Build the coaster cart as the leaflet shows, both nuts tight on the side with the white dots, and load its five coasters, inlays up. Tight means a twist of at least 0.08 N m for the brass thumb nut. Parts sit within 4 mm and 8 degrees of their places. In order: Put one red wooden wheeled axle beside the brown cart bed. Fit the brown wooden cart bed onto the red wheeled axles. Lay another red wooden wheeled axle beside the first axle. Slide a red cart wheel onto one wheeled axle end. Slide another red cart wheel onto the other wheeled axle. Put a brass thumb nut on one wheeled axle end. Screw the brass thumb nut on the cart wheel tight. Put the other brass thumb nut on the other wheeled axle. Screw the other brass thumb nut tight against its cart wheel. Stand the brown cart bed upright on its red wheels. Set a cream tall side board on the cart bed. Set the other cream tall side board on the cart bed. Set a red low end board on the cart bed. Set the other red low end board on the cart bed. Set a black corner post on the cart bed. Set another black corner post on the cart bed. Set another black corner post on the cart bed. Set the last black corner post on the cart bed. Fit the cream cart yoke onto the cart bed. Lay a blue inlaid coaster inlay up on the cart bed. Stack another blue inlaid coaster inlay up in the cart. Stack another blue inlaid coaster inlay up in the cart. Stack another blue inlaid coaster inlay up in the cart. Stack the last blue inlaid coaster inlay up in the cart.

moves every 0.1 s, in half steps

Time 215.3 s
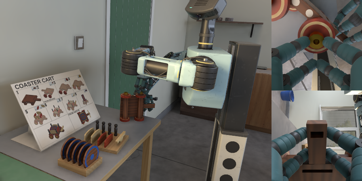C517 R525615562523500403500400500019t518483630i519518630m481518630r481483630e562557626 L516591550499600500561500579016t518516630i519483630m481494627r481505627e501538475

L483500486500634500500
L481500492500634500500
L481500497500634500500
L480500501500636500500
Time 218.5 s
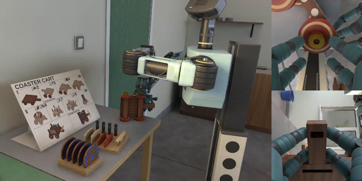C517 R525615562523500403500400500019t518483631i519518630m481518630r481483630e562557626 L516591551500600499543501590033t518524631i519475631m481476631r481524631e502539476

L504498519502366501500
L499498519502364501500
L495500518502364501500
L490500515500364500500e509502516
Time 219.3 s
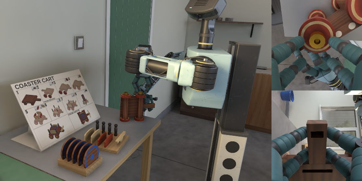C517 R525615562523500403500400500019t519483630i519518630m481518630r481483630e562557626 L513591557501600500404501529033t518524631i519475631m481476631r481524631e505538481

L479498498500366500500
L481500492499366502500
L482498488499364502500
L484498484500364500500
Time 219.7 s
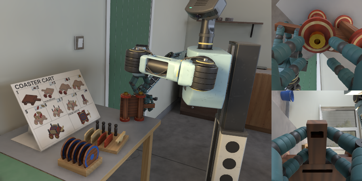C517 R525615562523500403500400500019t519483630i519518630m481518630r481483630e562557626 L510591557500600499413500451033t518524631i519475631m481476631r481524631e504537481

L487498484502372501500
L492500487502410501500
L498500492500454500500
hold
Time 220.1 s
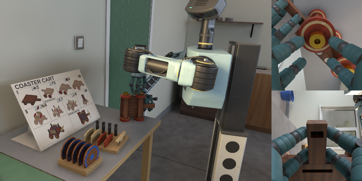C517 R525615562523500403500400500019t519483630i519518630m481518630r481483630e562557626 L508591555500600500455500411033t518524631i519475631m481476631r481524631e503537478

L502498497
hold
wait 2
Lt500495500i500505500m500505500r500495500
Lt500489500i500511500m500511500r500489500
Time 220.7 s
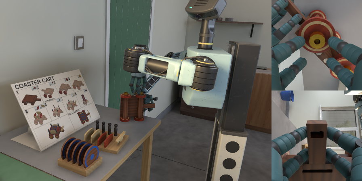C517 R525615562523500403500400500019t519483630i519518630m481518630r481483630e562557626 L508591555500600500456500410028t518522631i519477631m481478631r481522631e503537478

Lt500497500i500503500m500503500r500497500
Lt500496499i500507498m500507498r500492498
Lt500492497i500513495m500513495r500487495
Lt500486494i500522490m500522490r500478490
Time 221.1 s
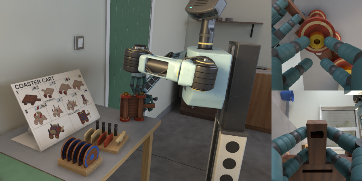C517 R525615562523500403500400500019t519483630i519518630m481518630r481483630e562557626 L508591555500600500456500410019t518518631i519483630m481486629r481514629e503537478

L503498499500506500500t500486494i500520491m500518492r500483492
L507500504500544500500t500484494i500522491m500513494r500487494
L511500509500588500500m500511495r500489495
L517500511502620501500
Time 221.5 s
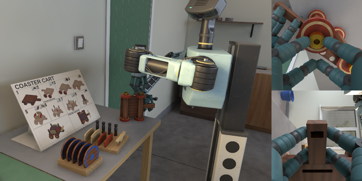C517 R525615562523500403500400500019t519483630i519518630m481518630r481483630e562557626 L509591556500600500430500428016t518516630i519483630m481494627r481506627e504537479

L519500511502632501500
L523500506500634500500
L523500501500634500500
L524500497500634500500
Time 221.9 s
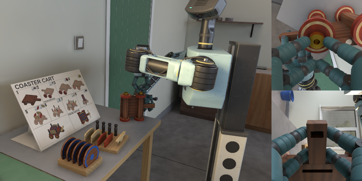C517 R525615562523500403500400500019t519483630i519518630m481518630r481483630e562557626 L512591558500600500401500490016t518516630i519483630m481494627r481506627e505537481

L523500494500636500500
L521500490500636500500
L519500486500636500500
L517500482500634500500
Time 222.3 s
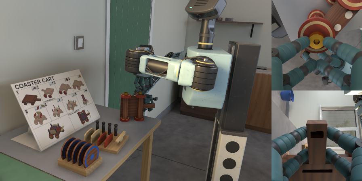C517 R525615562523500403500400500019t519483630i519518630m481518630r481483630e562557626 L515591556500600500431500573016t518516630i519483630m481494627r481506627e504538481

L514500478500634500500
L510500478500634500500
L506500477500634500500
L499500476500634500500
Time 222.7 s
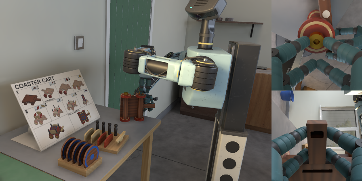C517 R525615562523500403500400500019t519483630i519518630m481518630r481483630e562557626 L517591553499600500505500600016t518516630i519483630m481494627r481506627e503538478

L497500476500636500500
L493500478500636500500
L489500481498636499500
L485500483498634499500
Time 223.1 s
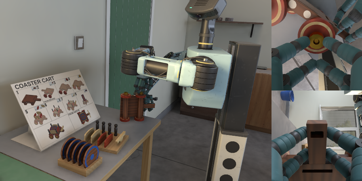C517 R525615562523500403500400500019t519483630i519518630m481518630r481483630e562557626 L515591549499600500576501565016t518516630i519483630m481494627r481506627e501538475

L483500486500634500500t500486494i500523489
L482500491501634498500
L480500494500636500500
L478500500500636500500
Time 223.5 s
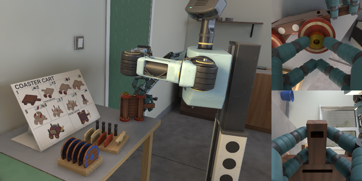C517 R525615562523500403500400500019t519483630i519518630m481518630r481483630e562557626 L512591548500600500600500490016t518516630i519483630m481494627r481506627e500539472

Rt499525488i501460473m501461475r501540471 L481500504500636500500
L483500508500634500500
L485500512500634500500
L490500515500636500500
